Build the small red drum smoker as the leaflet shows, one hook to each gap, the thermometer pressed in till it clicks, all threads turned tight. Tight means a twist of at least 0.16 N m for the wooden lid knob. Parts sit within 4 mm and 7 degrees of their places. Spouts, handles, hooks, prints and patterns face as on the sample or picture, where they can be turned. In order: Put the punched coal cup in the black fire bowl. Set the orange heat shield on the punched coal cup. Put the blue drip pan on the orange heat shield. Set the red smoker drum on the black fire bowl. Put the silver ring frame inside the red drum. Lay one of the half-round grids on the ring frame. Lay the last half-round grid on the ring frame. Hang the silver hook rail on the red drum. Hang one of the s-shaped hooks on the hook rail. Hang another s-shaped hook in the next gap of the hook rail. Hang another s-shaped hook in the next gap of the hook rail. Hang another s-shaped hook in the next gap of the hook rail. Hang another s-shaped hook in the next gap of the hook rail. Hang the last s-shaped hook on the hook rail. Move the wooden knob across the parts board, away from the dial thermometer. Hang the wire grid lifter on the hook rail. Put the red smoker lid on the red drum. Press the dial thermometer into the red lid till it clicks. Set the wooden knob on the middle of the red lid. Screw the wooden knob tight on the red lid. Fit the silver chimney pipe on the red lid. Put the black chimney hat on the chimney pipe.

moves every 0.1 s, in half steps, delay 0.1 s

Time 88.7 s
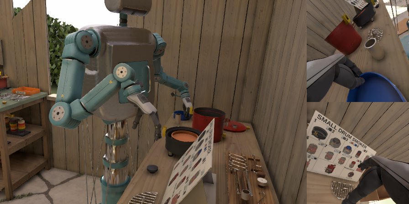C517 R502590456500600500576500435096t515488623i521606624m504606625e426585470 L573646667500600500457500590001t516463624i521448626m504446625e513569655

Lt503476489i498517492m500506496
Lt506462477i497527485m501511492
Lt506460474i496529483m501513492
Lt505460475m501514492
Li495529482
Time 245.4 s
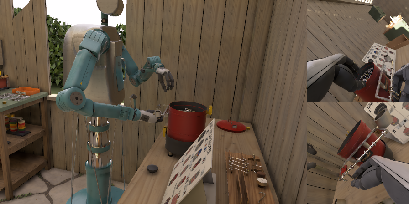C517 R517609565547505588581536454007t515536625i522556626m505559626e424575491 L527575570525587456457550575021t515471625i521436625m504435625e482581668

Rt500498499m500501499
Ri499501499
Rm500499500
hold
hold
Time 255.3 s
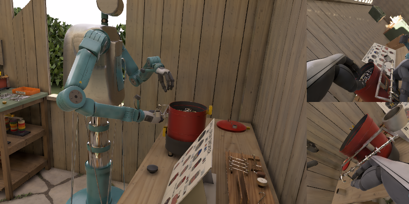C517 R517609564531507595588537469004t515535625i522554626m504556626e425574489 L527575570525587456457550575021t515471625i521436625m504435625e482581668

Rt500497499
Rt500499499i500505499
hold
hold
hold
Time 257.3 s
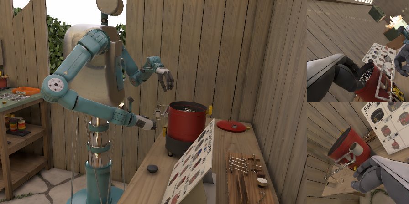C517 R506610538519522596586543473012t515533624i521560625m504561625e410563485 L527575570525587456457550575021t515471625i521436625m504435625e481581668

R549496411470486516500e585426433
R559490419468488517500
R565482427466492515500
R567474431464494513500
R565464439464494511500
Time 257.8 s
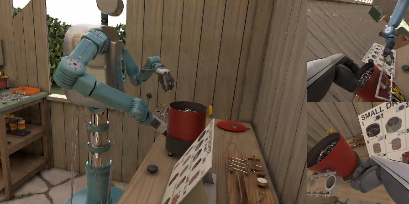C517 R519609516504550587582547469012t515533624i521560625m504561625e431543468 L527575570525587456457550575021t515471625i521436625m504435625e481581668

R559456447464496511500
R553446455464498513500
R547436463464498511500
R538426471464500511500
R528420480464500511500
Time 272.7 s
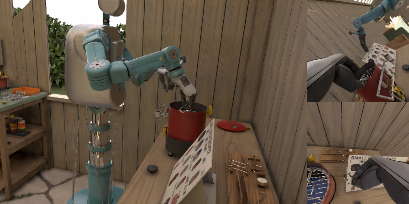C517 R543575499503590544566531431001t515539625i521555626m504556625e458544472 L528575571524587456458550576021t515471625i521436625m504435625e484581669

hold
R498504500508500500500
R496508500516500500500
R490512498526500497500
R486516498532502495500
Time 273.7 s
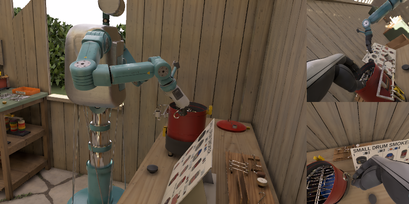C517 R536582500510567573567550445001t515539625i521555626m504556625e442545470 L528575571524587456458550576021t515471625i521436625m504435625e484581669

R436564505532508483500
R430574510528508479500
R428578516525510475500
R430582520523510471500
R432586522519508470500
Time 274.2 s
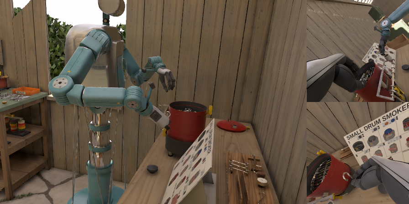C517 R520598503526542587573551454001t515539625i521555626m504556625e417565485 L528575571524587456458550576021t515471625i521436625m504435625e484581669

R441586525515506472500
R449578525511506472500
R462560521507504478500
R476542515504502484500
R488522508502500492500
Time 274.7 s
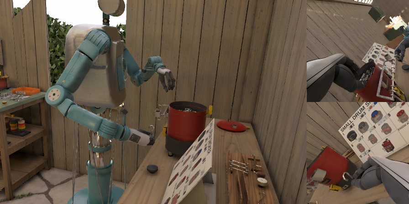C517 R506618509540521589581538455001t515539625i521555626m504556625e406580510 L528575571524587456458550576021t515471625i521436625m504435625e484581669

hold
hold
hold
hold
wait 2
R502498520502500502500t500504498m500498499
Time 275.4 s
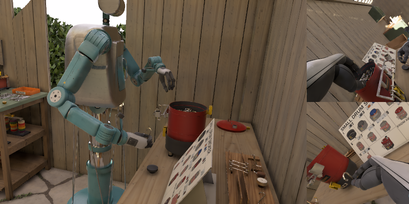C517 R505620510541519589582535455001t515539625i521555626m504556625e406581513 L528575571524587456458550576021t515471625i521436625m504435625e484581669

R507494542504502502500
R509492566504504504500
R512490584506504506500
R512488594506504508500
R512488596508506508500
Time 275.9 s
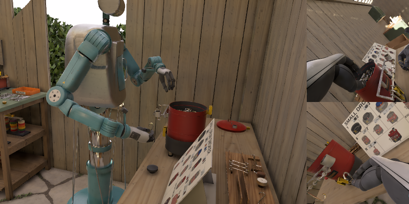C517 R507618525542517589580540455001t515538624i521554626m504555625e403581518 L528575571524587456458550576021t515471625i521436625m504435625e484581669

R514488596508506506500e487498522
R514488596508504506500e490498514
R514488590506504506500e498502514
R518490580506504504500e504508514
R519492560506502500500e510510512
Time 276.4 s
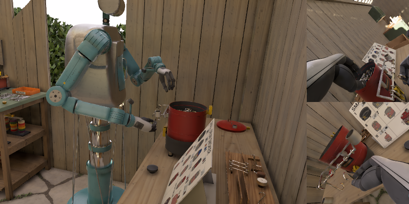C517 R511615550545514588575548454001t515538624i521554626m504555625e400581524 L528575571524587456458550576021t515471625i521436625m504435625e484581669

R519494540506500498500e516510500
R524496521508500496500e524508481
R532496511510500494500e529510477
R530488505508502492500e524510489
R522480504508506492500
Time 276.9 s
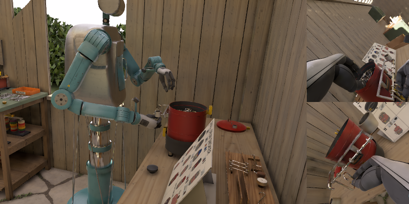C517 R518613558546506588576548457001t515538624i521554626m504555625e405584523 L528575571524587456458550576021t515471625i521436625m504435625e484581669

R510478506510510496500
R504480506514516498500e489500524
R500480502514518498500
R498480502510518496500
R498480500502512494500
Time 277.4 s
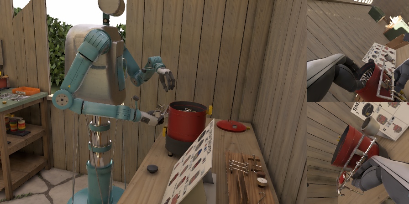C517 R520607559556496582573550453001t515538624i521554626m504555625e404585527 L528575571524587456458550576021t515471625i521436625m504435625e484581669

R496480502498506490500
R492484500494502488500
R488490500490498488500
R486496500488488494500
R488502500486480498500
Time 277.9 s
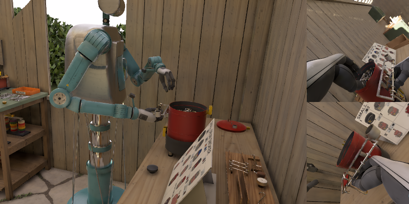C517 R518603559558494581575541448001t515538624i521554626m504555625e401583526 L528575571524587456458550576021t515471625i521436625m504435625e484581669

R492508500486480500500
R494512500486480502500
R498512498486482504500
R500512498486486502500
R502512498490490500500
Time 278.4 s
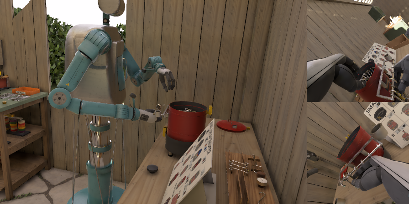C517 R516606559543506590583536457001t515538624i521554626m504555625e405581514 L528575571524587456458550576021t515471625i521436625m504435625e484581669

R502510500494494498500
R500506500496498500500
hold
hold
hold
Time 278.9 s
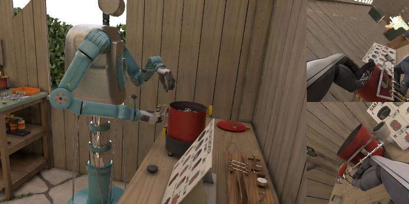C517 R516608559540510591585534459001t515538624i521554626m504555625e407581512 L528575571524587456458550576021t515471625i521436625m504435625e484581669

R498500500498516498500
R496500502494528496500
R496500504496522496500
R500502502498508498500
R502504498
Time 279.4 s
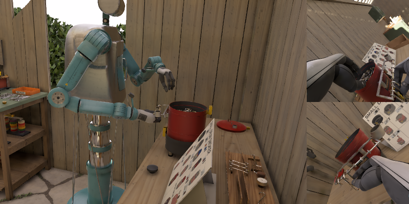C517 R516608560552512584579531447001t515538624i521554626m504555625e401582523 L528575571524586456458550575021t515471625i521436625m504435625e484581669

hold
Rt499504499
hold
hold
Rt500502500i500499500m500499500
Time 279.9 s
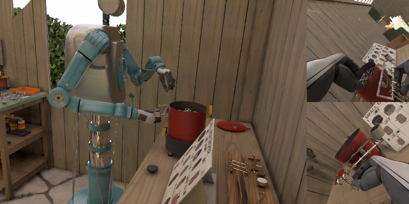C517 R516608559552512584579531447001t515538624i521554625m504555625e401582523 L528575571524587456458550575021t515471625i521436625m504435625e484581669

Rt501500500i500501500m500501500
Rt500499500
Rt500498500i500502500m500502500
Ri500502500m500503500
Rt500497500i500503500m500503500
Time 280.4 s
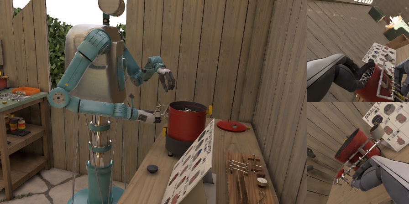C517 R516609559552512584579531447005t515536624i521556626m504556625e401582523 L528575571524587456458550576021t515471625i521436625m504435625e484581669

Ri500505500m500504500
Rt500498500i500504500
hold
hold
hold
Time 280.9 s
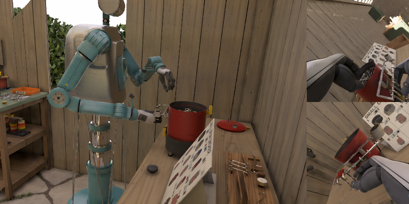C517 R516609559552512584579531447012t515534624i521561625m504561625e401582523 L528575571524587456458550576021t515471625i521436625m504435625e484581669

hold
R496500488500496500500 L498500490
R489498476498490500500 L496500480
R483498464498486500500e518462392 L493500474
R479500460496484500500e518454398 L493500474
R471504453496484502500 L495500476
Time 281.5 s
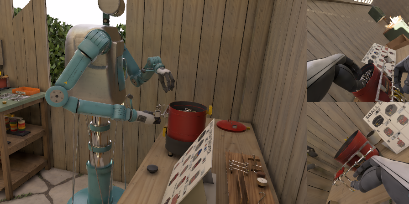C517 R513608554546513588583530453012t515534624i521561625m504561625e403578510 L527575567524587456458550576021t515471625i521436625m504435625e484582666

R463504447498484504500 L493498476
R463508437500480510500 L493500476
R476516427498478516500 L493500474
R512522420492478520500 L497500474
R544524419484480520500 L495500474
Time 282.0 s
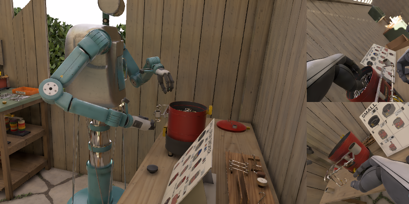C517 R505611538528518594587537467012t515534624i521561625m504561625e401570499 L526575561524587456458550576021t515471625i521436625m504435625e484582660

R568514426476484519500 L495500476
R577502434470488519500 L495500476
R575486442466492517500e600432420 L495500476
R569474448464494513500 L493500476e510492488
R559460455462496511500 L494500478e516488494
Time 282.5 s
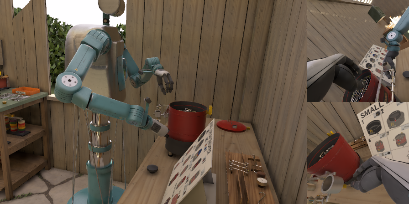C517 R522613520512544589584544468012t515534624i521561625m504561625e426559478 L525575554524587456458550576021t515471625i521436625m504435625e483581654

R549450459462500513500 L496498482e514488494
R539440461464502513500 L498500490
R531430463464502511500
R521422466464502511500
R513414468464504511500
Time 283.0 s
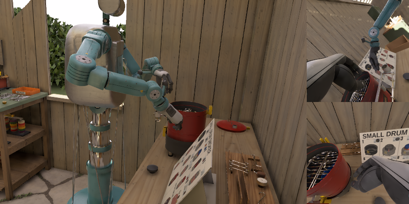C517 R533599508505572569580539454012t515534624i521561625m504561625e441540468 L524575551524587456458550576021t515471625i521436625m504435625e486579652

R505414472468504509500
R499418476470504509500
R498434482476502507500
R498454486484502504500
R498478494
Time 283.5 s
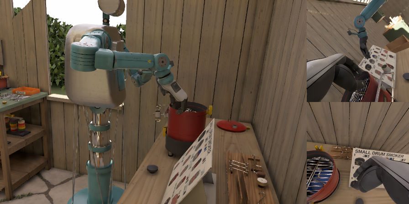C517 R534579501502588548575531442012t515534624i521561625m504561625e445528466 L524575551524587456458550575021t515471625i521436625m504435625e486579652

R500492498498500502500
hold
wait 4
L500500498
hold
hold
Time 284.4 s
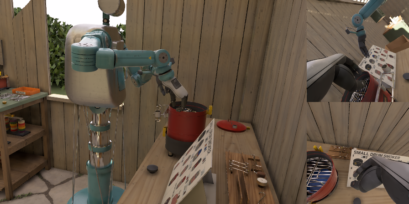C517 R534577500501589546575530441012t515534624i521561625m504561625e446528466 L524575551524587456458550576021t515471625i521436625m504435625e486579652

hold
B500498502
B499494508
L500500498 B497489516
B495483525
B494477533
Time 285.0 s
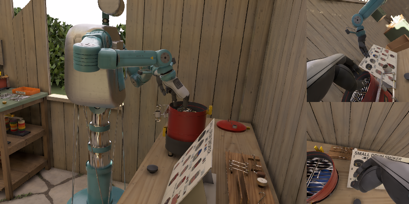C517 R536577501499589546576530443012t515534624i521561625m504561625e448528464 L525575551525587457456550574021t515471625i521436625m504435625e484579651

B494471541
B493466548
B492462555
B492458561
B491454567
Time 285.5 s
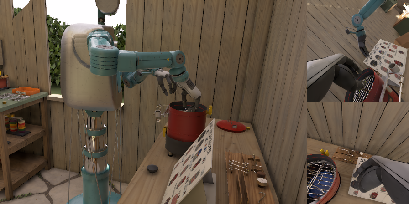C517 R547577502492589546585530456012t515534624i521561625m504561625e468528452 L528575550532587462444550566021t515471625i521436625m504435625e472579642

B490451571
B490448574
B490446577
B490444580
B490444581
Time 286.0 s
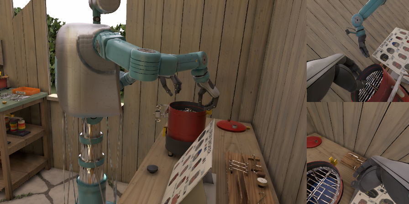C517 R566577510480589542593530481012t515534624i521561625m504561625e503528440 L535575551541586472428550548021t515471625i521436625m504435625e455579624

B490444580
B490445579
B490446578
B490448576
B490450572
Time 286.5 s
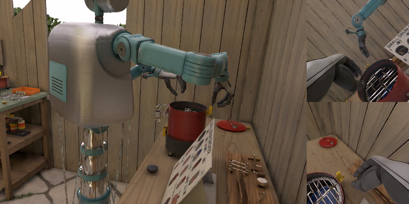C517 R584577525468589533595530510012t515534624i521561625m504561625e545528439 L542575554548587486417550524021t515471625i521436625m504435625e443579599

L500500500 B491453567
B492457562
B492461556
B493465550
B493470543
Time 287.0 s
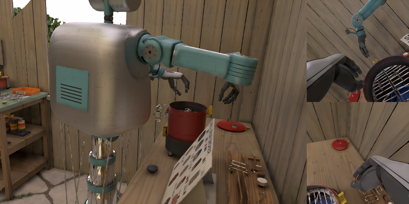C517 R595577540460589524589531534012t515534624i521561625m504561625e578528447 L546575557550587498413550502021t515471625i521436625m504435625e440579577

B494476535
B496482527
B497487519
B498493510
hold
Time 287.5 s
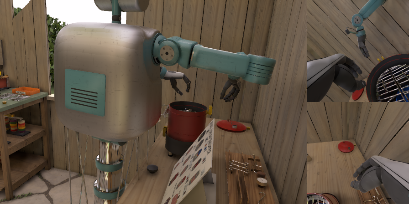C517 R598577549458589519584530545012t515534624i521561625m504561625e594528455 L548575560550587505414550492021t515471625i521436625m504435625e440579566

hold
hold
hold
hold
hold
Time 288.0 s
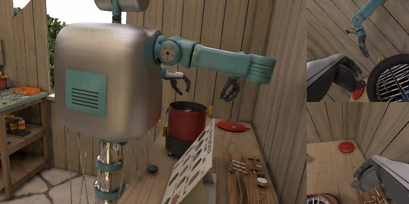C517 R598577549458589519584530545012t515534624i521561625m504561625e594528455 L548575560550587505414550491021t515471625i521436625m504435625e440579565

hold
R504520494501496493500
R509544485503492488500
R513566476502486481500
R515580471503482477500
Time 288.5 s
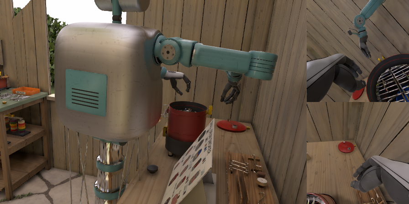C517 R599582548461590519584526548012t515534624i521561625m504561625e594523453 L548575560550587505414550491021t515471625i521436625m504435625e440579565

R517590466505482473500
R521592460505482472500
R521590455505480472500
R521588451505480472500
R522586448505480472500
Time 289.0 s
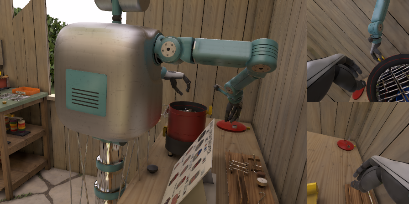C517 R605605538480597517578505562012t515534624i521561625m504561625e594518453 L548575560550587505414550491021t515471625i521436625m504435625e440579565

R521584444505480472500
R520580438505480472500
R518576434503480472500
R518570434504482474500
R515560438504484476500
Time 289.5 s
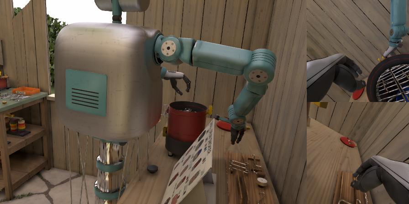C517 R611627522502598519564485575012t515534624i521561625m504561625e593527450 L548575560550587505414550491021t515471625i521436625m504435625e440579565

R511544451502486481500
R505530467502490486500
R503514483
hold
R500500500
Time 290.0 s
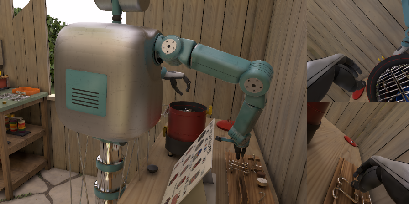C517 R614638511514597522553474580012t515534624i521561625m504561625e590535447 L548575560550587505414550491021t515471625i521436625m504435625e440579565

hold
hold
hold
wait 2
R506514504
R510530507500498500500
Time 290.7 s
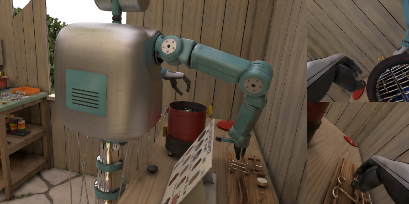C517 R614638511514597522554474580012t515534624i521561625m504561625e590535447 L548575560550587505414550491021t515471625i521436625m504435625e440579565

R508534507
R505528506
R504522505
R502518504t500503500i500497500m500497500
R502512504i500498500m500499500
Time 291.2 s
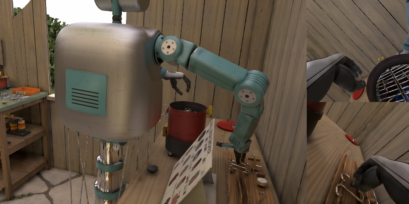C517 R616645512514597522553474581012t515534624i521561625m504561625e587544446 L548575560550587505414550491021t515471625i521436625m504435625e440579565

Rt500505499i500497499
R500502500t500501500i500499500m501500500
Rt500503499i500497499m500498500
Rt500501500i500499500m500498500
Rt500504500i500496500m500495500
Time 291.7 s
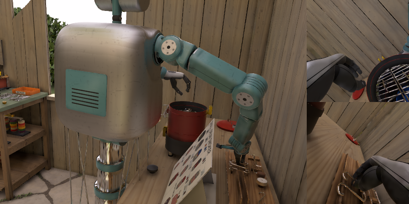C517 R616646513514597522553474581005t515538624i521557625m504559625e586546446 L548575560550587505414550491021t515471625i521436625m504435625e440579565

Rm500495500
Ri500496500m500495500
Rt500501499i500499499m500499499
Rt500504498i500498499
hold
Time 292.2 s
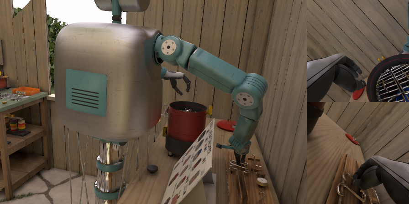C517 R616646513514597522553474581002t515538625i521555625m504555626e586546446 L548575560550587505414550491021t515471625i521436625m504435625e440579565

Rt500505499i500497500m500499500
Ri500497499
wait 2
R500482500
R499460503498500501500
R495436513498506505500
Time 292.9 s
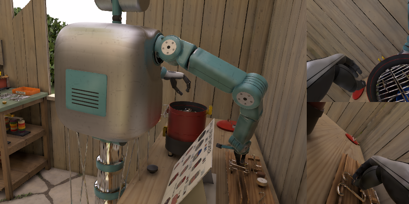C517 R616645513514597522553474581001t515539624i521555625m504556626e587544446 L548575560550587505414550491021t515471625i521436625m504435625e440579565

R489422523500514513500
R484414536498520521500
R480410549497524523500
R480410558498526525500
R483412563497526528500
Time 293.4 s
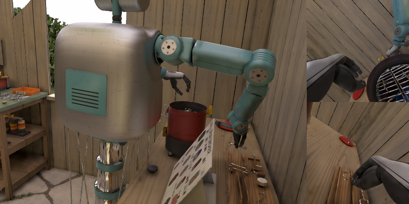C517 R613625520504598519566483573001t515539624i521555625m504556626e593524451 L548575560550587505414550491021t515471625i521436625m504435625e440579565

R487414568497526528500m500498499
R488420569499526527500
R487430563498524525500e505484515
R490440555498520521500
R493444552498518519500e507496521
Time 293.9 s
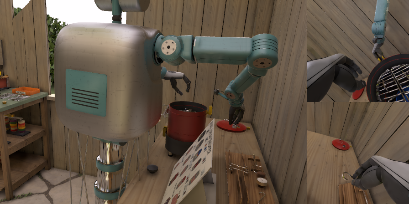C517 R608603537486597519583501556001t515539624i521555625m504555626e595514455 L548575560550587505414550491021t515471625i521436625m504435625e440579565

R494434560499522522500e509458553
R492424570498524525500e506424576
R491422572498526525500
R492428563499524522500
R495444546499518518500
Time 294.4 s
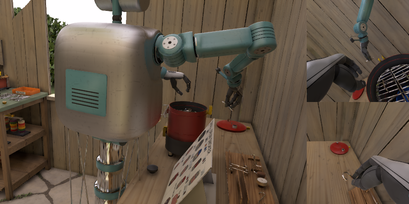C517 R605585554471593521590520538001t515539624i521555625m504555626e596502469 L548575560550587505414550491021t515471625i521436625m504435625e440579565

R495464528500512513500
R498484514
R500494504
hold
hold
